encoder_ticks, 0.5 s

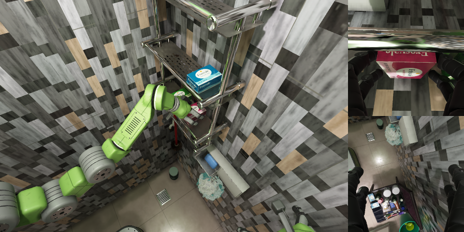R joints 8 57 66 7 135 150 132, 672 -207 1382, 28 24 -93, 94 -25 23, 126, tips 18 -74 147, 18 74 147, -18 74 147, -18 -74 147. L joints 6 34 61 31 151 105 52, 767 251 1292, 64 0 -77, 0 100 0, 78, tips 18 47 147, 18 -47 147, -18 -47 147, -18 47 147. Torso joints 833. Camera 465 -111 1892, 29 52 -80, 85 -53 -3
2135,2700,2794,2128,3589,3756,3554,126,18,-74,147,18,74,147,-18,74,147,-18,-74,147,2115,2436,2748,2406,3761,3245,2641,78,18,47,147,18,-47,147,-18,-47,147,-18,47,147,833

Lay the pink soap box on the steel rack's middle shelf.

2135,2701,2793,2128,3589,3756,3554,126,18,-74,147,18,74,147,-18,74,147,-18,-74,147,2114,2434,2748,2407,3760,3245,2641,54,18,34,147,18,-34,147,-18,-34,147,-18,34,147,833
